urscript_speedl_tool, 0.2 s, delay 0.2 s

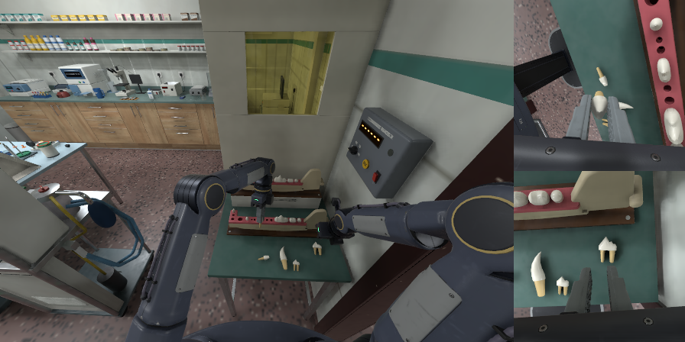R 265 615 367, 0 94 34, 100 0 -1, 17. L 15 600 439, -6 92 -40, 41 38 83, 18. Base. Camera 789, 0 62 78, 100 0 0

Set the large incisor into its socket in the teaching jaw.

speedl(in_tool([0.000, 0.000, 0.000, 0.00, 0.00, 0.00]), a=5) # right
rq_move(215) # right
speedl(in_tool([0.091, -0.010, 0.006, -0.19, 0.19, 0.67]), a=5) # left
rq_move(222) # left
set_base([0.000, 0.000, 0.00])
